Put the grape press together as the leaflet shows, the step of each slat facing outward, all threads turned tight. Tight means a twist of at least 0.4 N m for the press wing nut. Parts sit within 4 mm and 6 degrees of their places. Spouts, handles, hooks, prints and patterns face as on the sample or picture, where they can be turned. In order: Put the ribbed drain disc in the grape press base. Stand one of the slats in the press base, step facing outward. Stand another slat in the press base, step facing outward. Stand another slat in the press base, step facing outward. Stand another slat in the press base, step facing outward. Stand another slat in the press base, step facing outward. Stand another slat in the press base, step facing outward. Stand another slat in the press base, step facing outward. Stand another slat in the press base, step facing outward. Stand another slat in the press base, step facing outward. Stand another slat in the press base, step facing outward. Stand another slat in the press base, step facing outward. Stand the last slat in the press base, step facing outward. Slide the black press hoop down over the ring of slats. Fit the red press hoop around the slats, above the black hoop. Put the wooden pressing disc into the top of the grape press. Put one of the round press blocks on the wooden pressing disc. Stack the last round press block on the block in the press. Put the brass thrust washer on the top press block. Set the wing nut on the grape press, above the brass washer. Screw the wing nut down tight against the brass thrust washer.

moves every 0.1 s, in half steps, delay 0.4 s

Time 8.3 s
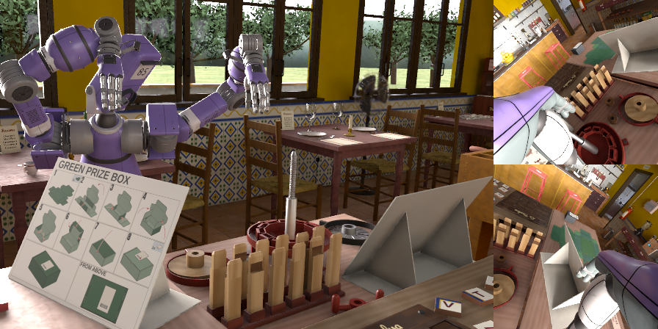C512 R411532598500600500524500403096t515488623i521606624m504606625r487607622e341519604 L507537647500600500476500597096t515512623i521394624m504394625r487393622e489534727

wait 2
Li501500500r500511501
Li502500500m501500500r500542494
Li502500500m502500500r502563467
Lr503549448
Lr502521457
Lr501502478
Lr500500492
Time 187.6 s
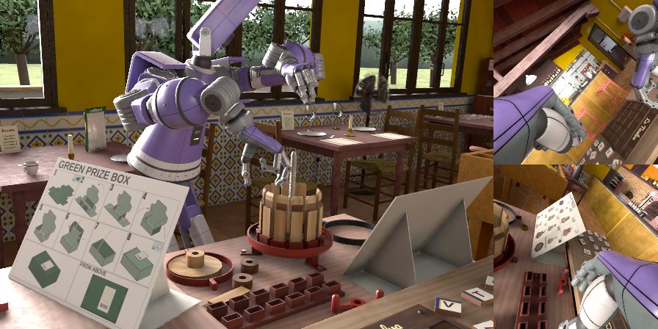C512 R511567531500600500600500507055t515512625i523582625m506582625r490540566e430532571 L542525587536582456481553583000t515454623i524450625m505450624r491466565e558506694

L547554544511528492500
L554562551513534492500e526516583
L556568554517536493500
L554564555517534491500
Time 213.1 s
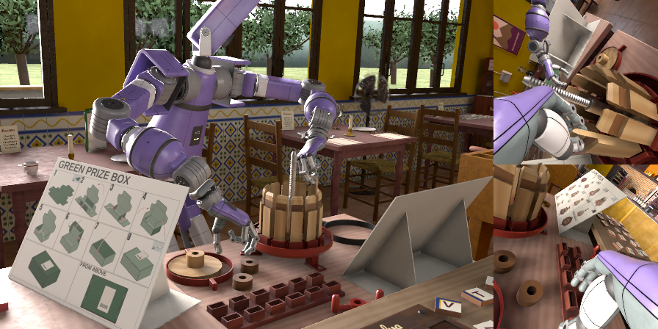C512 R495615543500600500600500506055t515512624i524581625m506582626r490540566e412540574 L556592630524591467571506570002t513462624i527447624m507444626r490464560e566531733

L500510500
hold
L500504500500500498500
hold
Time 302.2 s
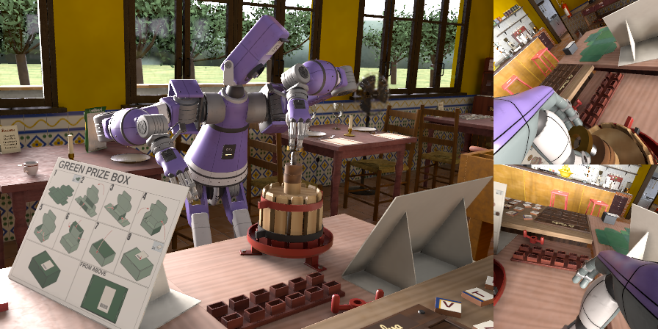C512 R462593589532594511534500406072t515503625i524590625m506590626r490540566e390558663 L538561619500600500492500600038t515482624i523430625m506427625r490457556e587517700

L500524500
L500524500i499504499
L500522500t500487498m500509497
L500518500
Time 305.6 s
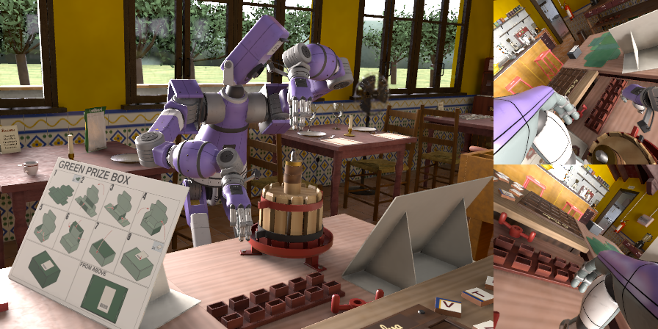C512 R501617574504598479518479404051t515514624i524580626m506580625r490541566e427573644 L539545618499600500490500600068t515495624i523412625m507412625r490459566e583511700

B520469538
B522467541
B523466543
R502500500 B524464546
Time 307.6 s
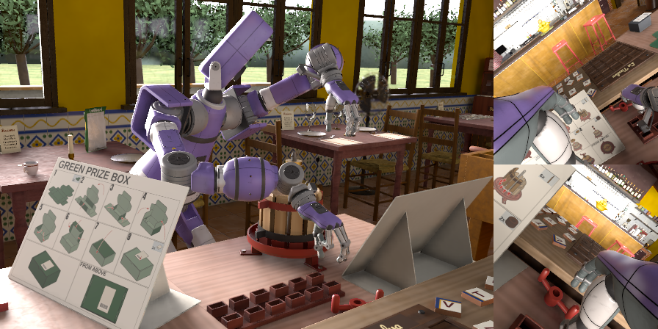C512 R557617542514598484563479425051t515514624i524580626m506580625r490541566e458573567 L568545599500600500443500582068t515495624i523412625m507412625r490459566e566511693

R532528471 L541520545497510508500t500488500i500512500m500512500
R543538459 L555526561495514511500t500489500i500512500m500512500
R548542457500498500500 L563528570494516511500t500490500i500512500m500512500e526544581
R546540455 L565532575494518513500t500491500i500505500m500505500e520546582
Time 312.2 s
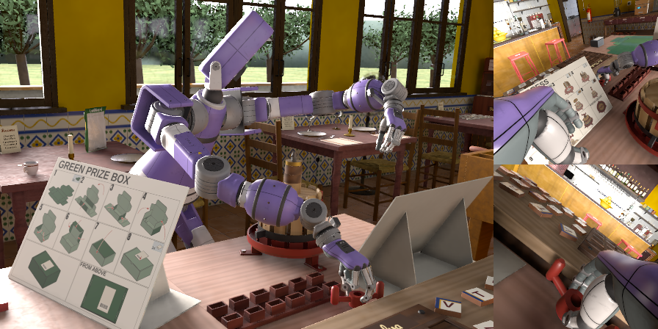C512 R571634529514598484564479426030t515524624i524569625m506570625r490541558e478577577 L614567651467594494483500598030t515476624i523431625m507431625r490460566e576540727

R463424576502452502500
R463422576502452500500t501528491i498486496m499486495
R462422574502452500500t502531489i498485495m499485494
R462422574502452500500t502532488i498484495m499484493e462462485
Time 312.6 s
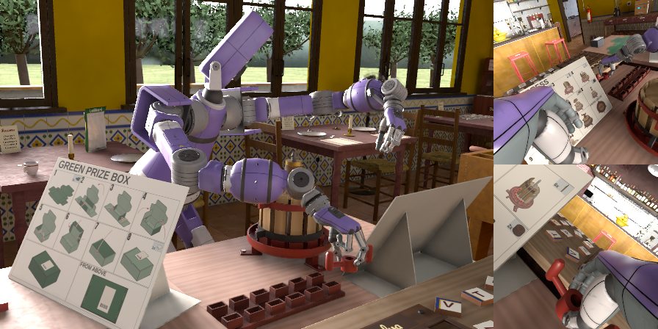C512 R566615540517598487580479444031t515524624i524569625m506570625r490543556e463570567 L614567651467594494483500598030t515476624i523431625m507431625r490460566e576540727

R464424574502452502500t502533488m500484494e468460488
R464422574502452502500t503535486i497484495m500483493e477464491
R464420574502452500500t503536486i497483495e483470494
R464420574502452500500e493474497
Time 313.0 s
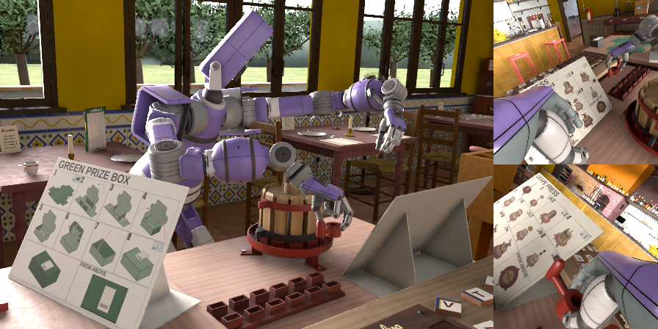C512 R558599557520598494595480475031t515524624i524569625m506570625r490543555e450563562 L614567651467594494483500598030t515476624i523431625m507431625r490460566e576540727

R464420576500452500500e500474498
R464422576500452500500t503535486e506476499
R464422576502452502500t503534487i498484495m500484494e514474500
R466422576502452502500e527474502
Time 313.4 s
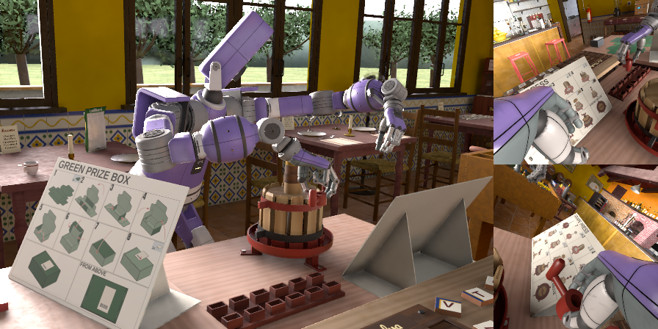C512 R550583573520598502598480508030t515524624i524569625m506570625r490543555e445556560 L614567651467594494483500598030t515476624i523431625m507431625r490460566e576540727

R471430581502450500500e537478505
R478444588502448500500t502533488e546482508
R489468593502446500500e558492512
R502488587502450500500t502532488i498485496m499485494e563502515
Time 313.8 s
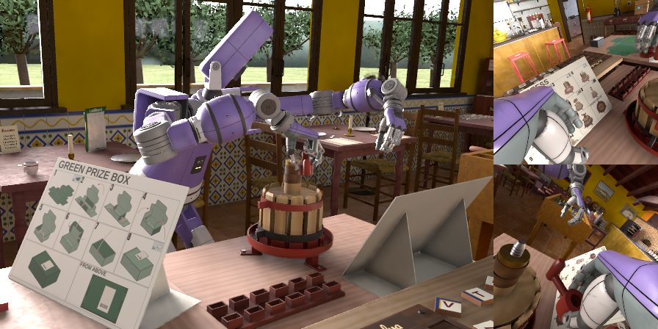C512 R542567589517598508589481542030t515524624i524569625m506570625r490543555e445551560 L614567651467594494483500598030t515476624i523431625m507431625r490460566e576540727

R508502570502462500500
R509506547502476498500
R503506524502488498500
hold
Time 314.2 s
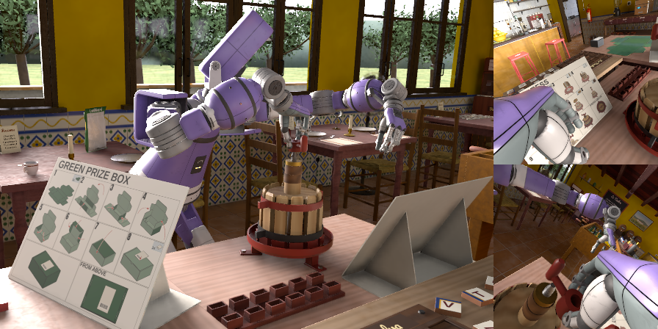C512 R537556608513598514567481572031t515524624i524569625m507570625r490543555e455547561 L614567651467594494483500598030t515476624i523431625m507431625r490460566e576540727

R500498500
hold
Rt502531489m500485495
hold
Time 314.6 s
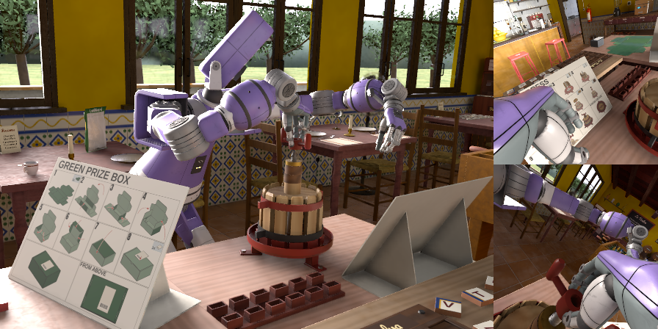C512 R539557619511598518551479584030t515524624i524569625m506570625r490543555e463549564 L614567651467594494483500598030t515476624i523431625m507431625r490460566e576540727

R498498500500498500500
R498498500498494500500
R500500500498490502500
R500502500498484502500t502530490i497486496m500486495
R500504500498478500500
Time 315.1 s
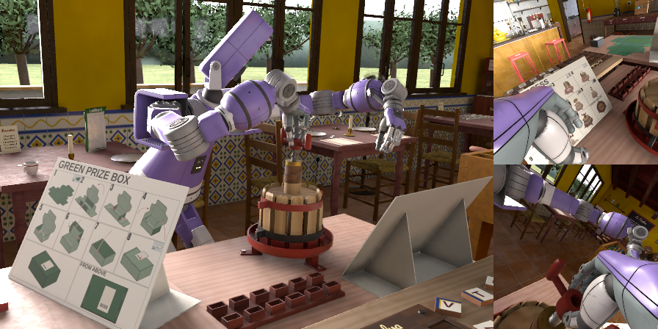C512 R539557619511598518551479584031t515524624i524569625m506570625r490543555e463549564 L614567651467594494483500598030t515476624i523431625m507431625r490460566e576540727

R500504502498472500500t502529490
R500504502496474503500t502530490
R500504502496480503500t502530489
R500506500498486500500t502531489i498485496m500485495
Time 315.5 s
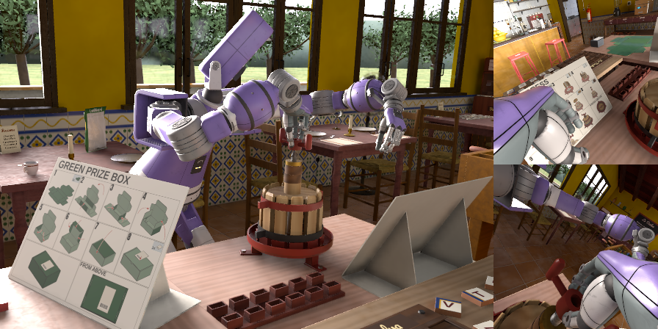C512 R538558619509598518544481588031t515524624i524569625m506570625r490543555e466549565 L614567651467594494483500598030t515476624i523431625m507431625r490460566e576540727

R500510500
R500510500t502532488m500484494
hold
Rt503531489m499485494
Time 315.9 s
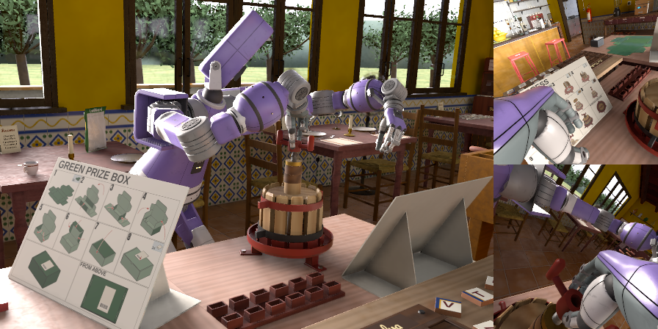C512 R538559619504599517528483594031t515524624i524569625m506570625r490543555e471550567 L614567651467594494483500598030t515476624i523431625m507431625r490460566e576540727

hold
hold
R500502502t501516496i499493498m500492497
R500500502t501500500i500500501m501500500
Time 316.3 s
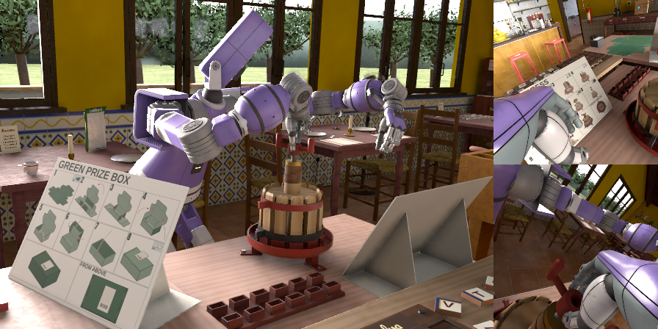C512 R538561619504599517525483595031t515524624i524569625m507570625r490543555e472551567 L614567651467594494483500598030t515476624i523431625m507431625r490460566e576540727

R500498500t500499500i500501500m501501500
R500496500t500499500i500502500m500502500
R500484500t500499500i500502500m500502500
R498468500t500499500i500503500m500503500e502474500
R492448499500504500500t500493500i500508500m500508500r500499504
R481436497502512500500t500491500i500510500m500509500r500499505
R467446497506528497500t500493500r500499505
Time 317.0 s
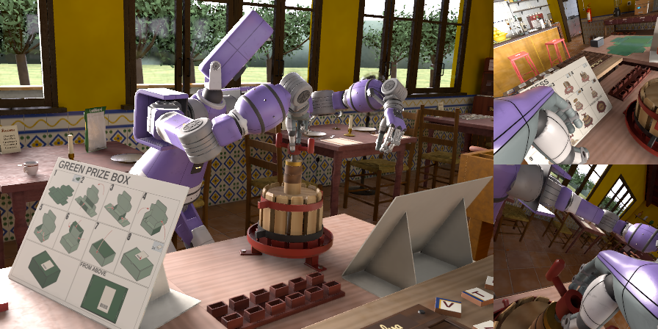C512 R538561619504599517525483595035t515520625i524570626m507571625r490543555e472551567 L614567651467594494483500598030t515476624i523431625m507431625r490460566e576540727

R457468494507540495500t500497500r500499505
R450482493507546495500r500499505
R453488495508542497500r500499504
R463492497506532497500t500501500
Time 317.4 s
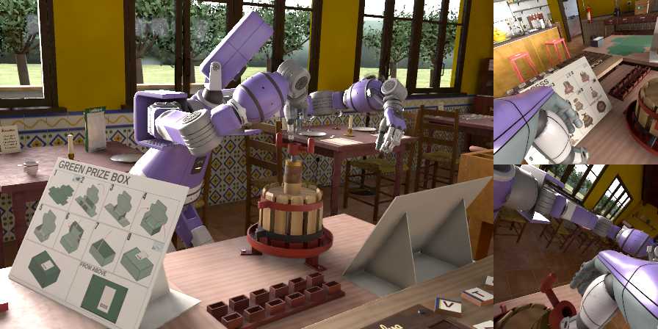C512 R536550619505598517529482594049t515515625i524578626m507579625r490542559e471545567 L614567652467594494483500598030t515476624i523431625m507431625r490460566e576540727

R478494499504520497500e454494492
R490498499504510499500e473496496
hold
R500500500
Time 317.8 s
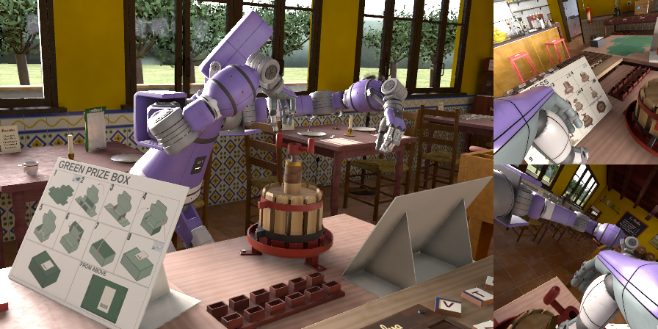C512 R527545618514597519556476579055t515511625i524582626m507582625r490541565e453544561 L614567651467594494483500598030t515476624i523431625m507431625r490460566e576540727

hold
hold
hold
Rt505502500i500503500
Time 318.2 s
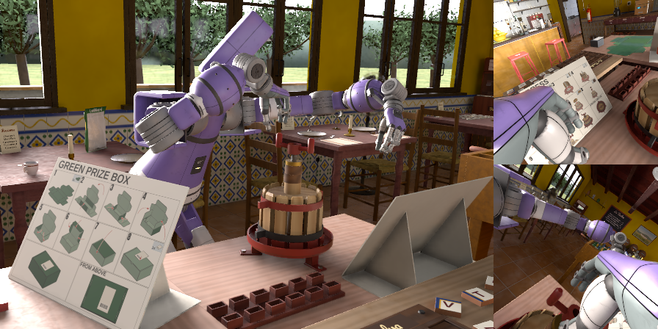C512 R524545618517597520563474573054t515512625i524582626m507582625r490540566e447543560 L614568651467594494483500598030t515476624i523431625m507431625r490460566e576540727

Rt530518498i501519498m500511501r500499507
Rt550541486i502541488m499534500r498508533
Rt547561468i502546480m498554489r495549553
Rt517568456i501538476m498554477r492593530
Rt491552463i501521483m499535478r493593494
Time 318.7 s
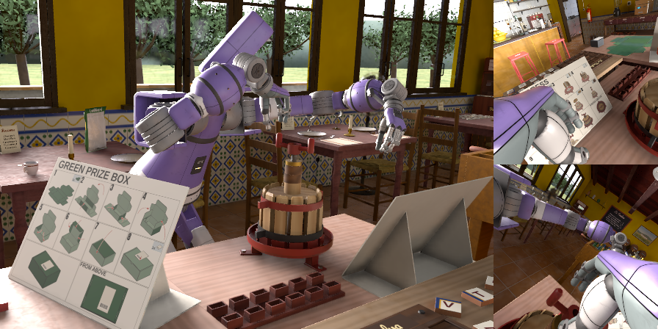C512 R524544618517597520563474573055t519514625i524584626m507582626r490540566e447543560 L614567651467594494483500598030t515476624i523431625m507431625r490460566e576540727

Rt484528481r498555476
Rt492507496i499499501m500503497
Rt497493506i493477519m499478516r501495504
Rt493479513i490445529m499430520r503450522
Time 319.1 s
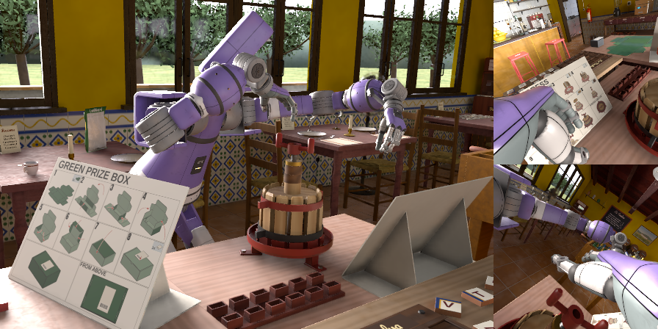C512 R524544618517597520563474573040t573585586i526637603m505644611r483611619e447543560 L614567651467594494483500598030t515476624i523431625m507431625r490460566e576540727

Rt482466511i493420521m501402486r506409502
Rt470458500i498432505m502423457r507413462
Rt473465494i500462497m503466457r505452451
Rt482478493r502488470
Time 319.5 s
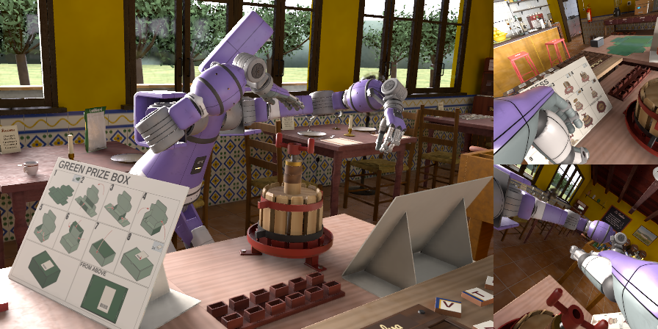C512 R524544618517597520563474573021t558596581i522627612m504637616r482637605e447543560 L614567651467594494483500598030t515476624i523431625m507431625r490460566e576540727

Rt492491497i500497499m500498493
Rt496497497i500498499m500500495r500500494
R500506500t497498498i500498500
R500518500i500498500
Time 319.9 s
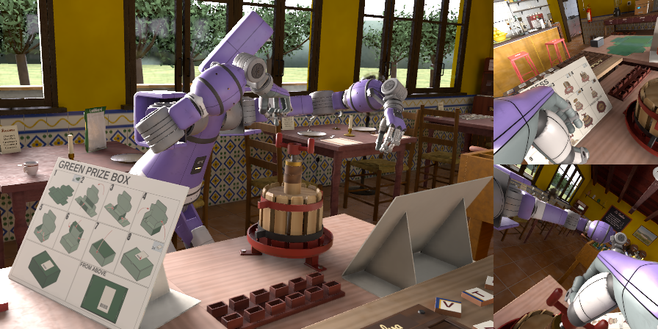C512 R524544618517597520563474573000t528551584i517552626m506544580r490540574e447543560 L614567651467594494483500598030t515476624i523431625m507431625r490460566e576540727

R500532502i500498500
R501544504
R501546504
R501536504
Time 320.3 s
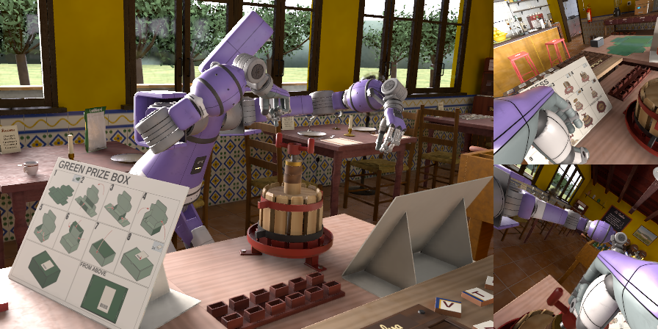C512 R524545618517597520563474573000t521545580i517549625m506544574r490540567e447544560 L614567651467594494483500598030t515476624i523431625m507431625r490460566e576540727

R501524510
R501512520
R509502535
R519498550e537486505
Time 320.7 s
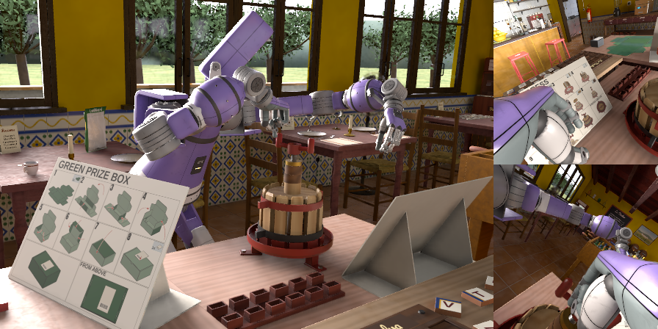C512 R524554618517597520563474573000t521544580i517546624m506544574r490540566e445548560 L614567651467594494483500598030t515476624i523431625m507431625r490460566e576540727

R538500555e556482510
R564500553
R584500536
R594500507
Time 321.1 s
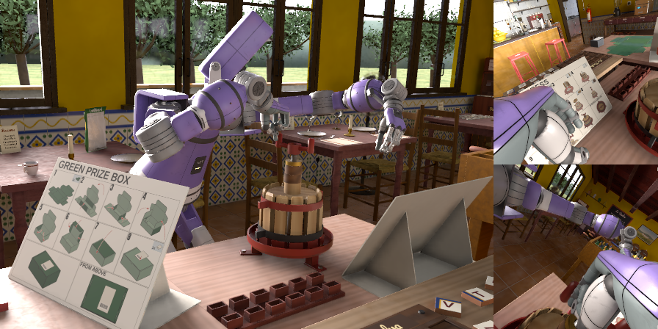C512 R525557624517597520563474573000t521544580i517546624m506544574r490540566e447549560 L614567651467594494483500598030t515476624i523431625m507431625r490460566e576540727

R589502473
R576502440
R551502418i500503501e507502503
R521502406
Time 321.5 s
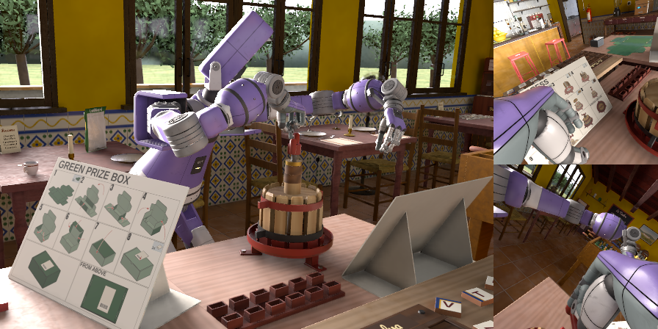C512 R540556633516597520563474574000t521544580i518546624m506544574r490540566e463546564 L614567652467594494483500598030t515476624i523431625m507431625r490460566e576540727

R487500407i499504501
R455502416
R430502433i499504501
R412502462498500500500i499504501
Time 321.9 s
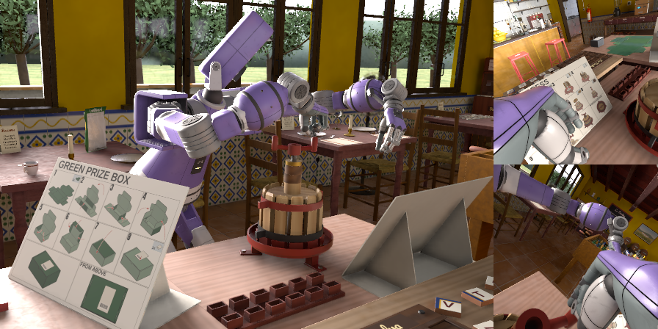C512 R554557619516597520563474574000t521544580i518546624m506544574r490540566e471547567 L614567651467594494483500598030t515476624i523431625m507431625r490460566e576540727

R405500498e412502480
R407500530i499504501e417498486
R425502557e440496492
R447504580
